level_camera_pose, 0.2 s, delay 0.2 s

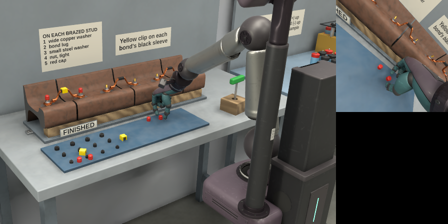R 4 707 1542, 0 100 0, -71 0 71, 15, tips 15 25 124, 15 68 125, 6 43 74, -10 40 66, -21 39 59. Base. Camera 1539, 2 41 91, 100 -4 0
R501677636500600500429500571015t500500500i500500500m500500500r500500500l500500500 B500500500

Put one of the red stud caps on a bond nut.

R501679635500600500429500571015r500500501l499500500
